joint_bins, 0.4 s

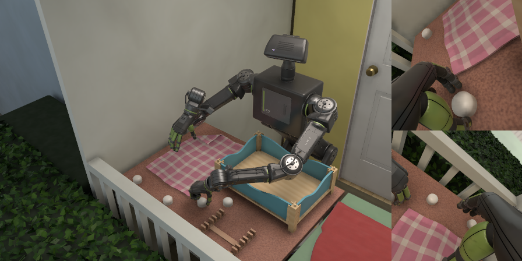R joints 55 28 -25 113 36 -116 35, 507 -197 219, 0 0 -100, 100 0 0, 96, tips 15 -12 123, 21 106 124, 4 106 125, -13 107 122, -28 104 102. L joints 67 8 -64 52 87 -65 -50, 582 -32 29, 1 -3 -100, -15 99 -3, 50, tips 15 -14 124, 24 -79 126, 6 -78 125, -10 -40 66, -22 -39 60. Torso joints 358. Base. Camera 1407 888 1281, -54 -61 -58, -71 70 -6

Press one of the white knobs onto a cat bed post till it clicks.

128 128 128 128 128 128 128 255 128 128 128 128 128 128 128 128 128 128 128 128 128 128 128 126 127 128 126 128 130 126 96 128 124 128 128 134 128 128 133 128 128 128 128 128 128 128 128 128 128 128
